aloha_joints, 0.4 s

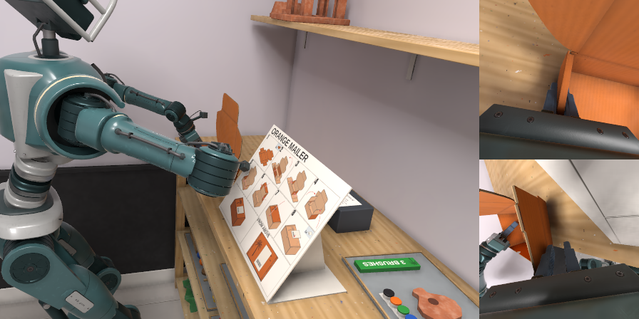R joints 76 57 -98 116 80 -33 71, 441 -99 876, 28 63 -72, -9 -73 -67, 20. L joints 69 47 -86 100 49 -56 48, 564 187 845, 54 -14 -83, -25 -97 0, 9. Torso joints 374. Base. Camera -115 -1083 1408, 51 77 -37, 85 -53 8
[1.202, 0.822, -1.503, 1.740, 0.857, -0.977, 0.843, 0.09, 1.334, 0.990, -1.709, 2.030, 1.389, -0.576, 1.231, 0.18, 0.374, 0.000, 0.000, 0.000]

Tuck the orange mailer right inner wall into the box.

[1.185, 0.821, -1.510, 1.728, 0.831, -0.953, 0.852, 0.08, 1.320, 0.985, -1.702, 2.021, 1.393, -0.541, 1.218, 0.18, 0.374, 0.000, 0.000, 0.000]
